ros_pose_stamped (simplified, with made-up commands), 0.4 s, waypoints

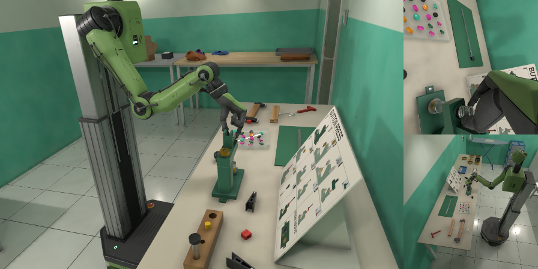R 587 -201 173, 7 -47 -88, 78 58 -24, 9, tips 15 30 124, 15 62 125, 7 45 63, -10 43 56. Base. Camera 832 -1057 574, -35 84 -41, 93 36 -6
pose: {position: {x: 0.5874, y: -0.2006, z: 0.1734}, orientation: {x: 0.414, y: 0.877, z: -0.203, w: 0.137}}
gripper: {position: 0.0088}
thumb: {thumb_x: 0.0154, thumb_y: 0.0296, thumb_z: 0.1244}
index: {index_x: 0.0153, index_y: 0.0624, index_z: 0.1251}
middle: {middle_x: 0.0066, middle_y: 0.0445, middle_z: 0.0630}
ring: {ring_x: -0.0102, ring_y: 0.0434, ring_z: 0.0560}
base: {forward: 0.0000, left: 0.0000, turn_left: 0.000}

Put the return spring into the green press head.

pose: {position: {x: 0.5812, y: -0.2001, z: 0.1692}, orientation: {x: 0.435, y: 0.854, z: -0.150, w: 0.243}}
gripper: {position: 0.0000}
thumb: {thumb_x: 0.0166, thumb_y: 0.0453, thumb_z: 0.1195}
index: {index_x: 0.0180, index_y: 0.0487, index_z: 0.1207}
ring: {ring_x: -0.0102, ring_y: 0.0435, ring_z: 0.0560}
